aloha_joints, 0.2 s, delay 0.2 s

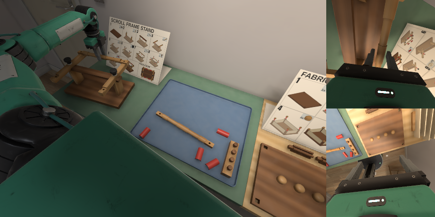R joints 117 65 -93 118 -70 103 -125, 462 -319 388, 0 0 -100, 0 -100 0, 110. L joints 51 80 -50 67 -96 88 -88, 497 761 164, 0 0 -100, 95 30 0, 35. Torso joints 667. Base. Head 37 53. Camera 114 46 649, 48 36 -80, 60 -80 0
[0.892, 1.401, -0.877, 1.169, -1.681, 1.544, -1.532, 0.32, 2.034, 1.135, -1.630, 2.066, -1.223, 1.792, -2.178, 1.00, 0.667, 0.000, 0.000, 0.000, 0.639, 0.921]

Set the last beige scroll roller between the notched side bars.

[0.919, 1.407, -0.865, 1.179, -1.689, 1.582, -1.529, 0.32, 2.034, 1.136, -1.630, 2.066, -1.223, 1.792, -2.178, 1.00, 0.667, 0.000, 0.000, 0.000, 0.636, 0.921]
